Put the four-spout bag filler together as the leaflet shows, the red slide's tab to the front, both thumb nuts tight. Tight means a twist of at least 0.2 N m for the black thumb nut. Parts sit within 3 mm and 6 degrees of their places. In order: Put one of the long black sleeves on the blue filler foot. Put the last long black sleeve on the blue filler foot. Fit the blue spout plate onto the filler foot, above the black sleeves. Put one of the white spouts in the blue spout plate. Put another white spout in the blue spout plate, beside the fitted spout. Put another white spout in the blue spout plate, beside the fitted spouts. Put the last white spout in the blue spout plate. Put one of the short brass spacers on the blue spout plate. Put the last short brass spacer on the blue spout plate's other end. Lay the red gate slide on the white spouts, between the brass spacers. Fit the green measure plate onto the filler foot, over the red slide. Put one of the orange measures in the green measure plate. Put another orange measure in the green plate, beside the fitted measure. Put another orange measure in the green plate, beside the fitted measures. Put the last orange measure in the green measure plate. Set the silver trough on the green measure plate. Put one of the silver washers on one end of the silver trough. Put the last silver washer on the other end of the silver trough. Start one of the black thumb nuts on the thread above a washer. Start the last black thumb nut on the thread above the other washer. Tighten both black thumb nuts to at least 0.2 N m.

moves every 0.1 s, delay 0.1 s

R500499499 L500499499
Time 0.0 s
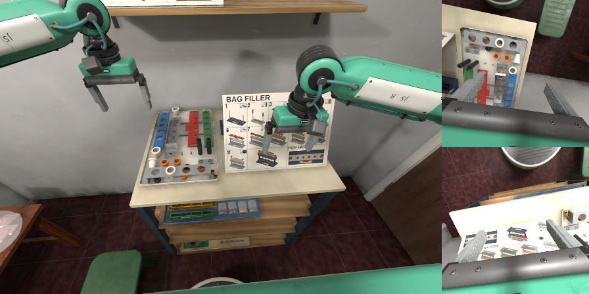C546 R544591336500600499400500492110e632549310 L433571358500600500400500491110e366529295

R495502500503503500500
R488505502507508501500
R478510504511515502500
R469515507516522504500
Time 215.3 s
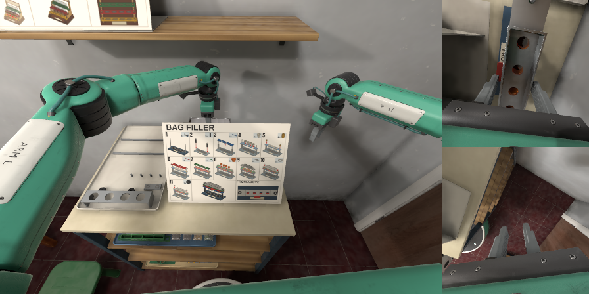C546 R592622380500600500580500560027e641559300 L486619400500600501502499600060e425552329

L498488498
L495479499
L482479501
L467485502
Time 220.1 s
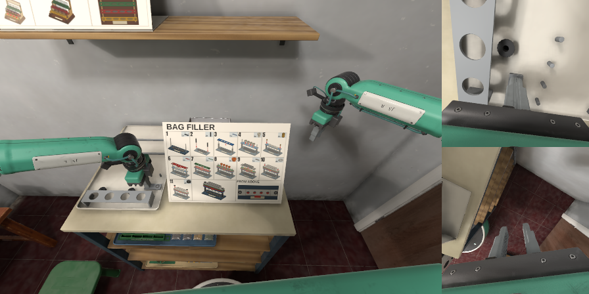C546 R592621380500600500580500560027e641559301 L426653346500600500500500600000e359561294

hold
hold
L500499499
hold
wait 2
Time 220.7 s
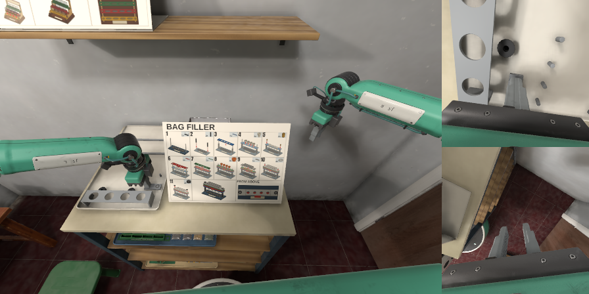C546 R592621380500600500580500560027e641559301 L426653346500600500500500600000e359561294

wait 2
L499497499
L499494499
L500492499
L500492498500500499500
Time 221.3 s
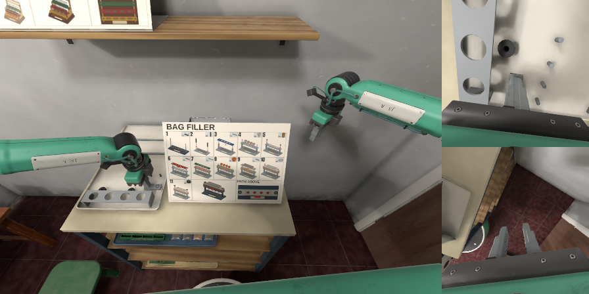C546 R592621380500600500580500560027e641559301 L426652346500600500500500600000e359560293

L500495498
hold
hold
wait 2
L500499499500509500522
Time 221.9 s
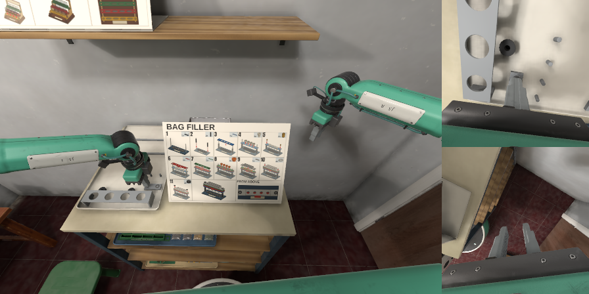C546 R592621380500600500580500560027e641559301 L426650346500600500500500600000e358559292

L500499499500518500500
L499499500500525500500
L499499500501529500500
L500499499501526500500e503496504
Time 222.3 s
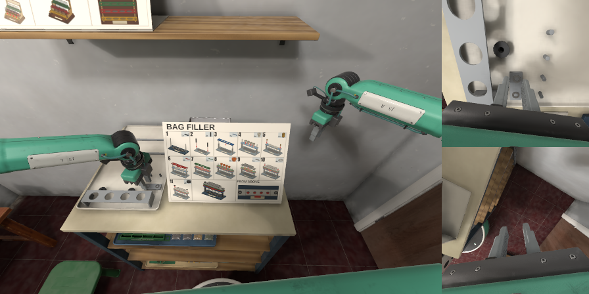C546 R592621380500600500580500560027e641559301 L426650346500600500522500597022e358559293

L500499499500520501500
L500499500500511501500
hold
hold
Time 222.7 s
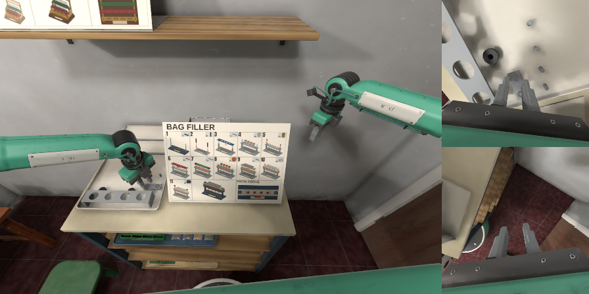C546 R592621380500600500580500560027e641559301 L426650346499600500550500587022e359558293

L499499498
L499500498
L499503499
L499507500500500499500
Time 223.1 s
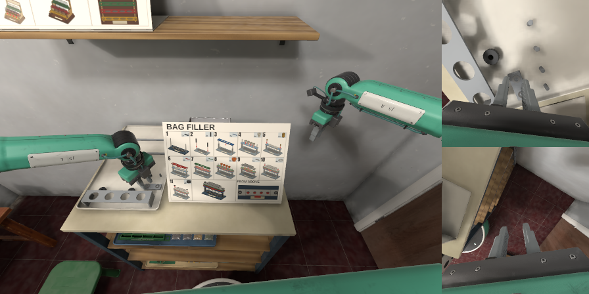C546 R592621380500600500580500560027e641559301 L426650346499600501550500587022e359558293

L500508500
L500506500
L500503499
hold
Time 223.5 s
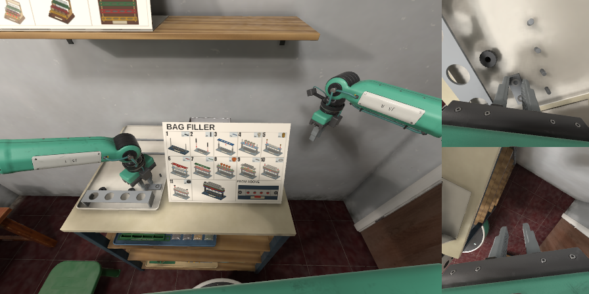C546 R592621380500600500580500560027e641559301 L426653346500600500550500586022e359560294

hold
L499500499500500500478
hold
hold
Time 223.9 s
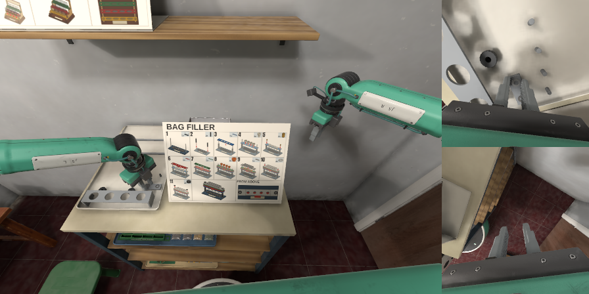C546 R592621380500600500580500560027e641559301 L426653346500600500550500586014e359560294

hold
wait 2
L500488501
L500476506
L499470519500499500500
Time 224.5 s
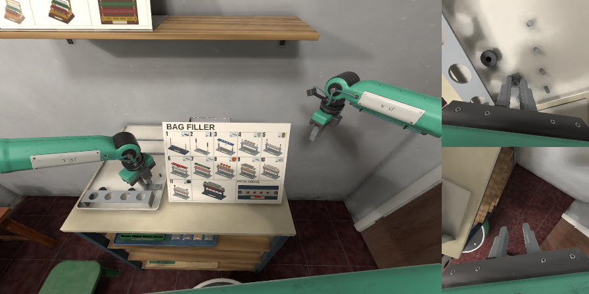C546 R592621380500600500580500560027e641559301 L426650347500600501550499586015e359559293

L499472533500498500500
L499480546
L500488553501498500500e525496526
L503487553
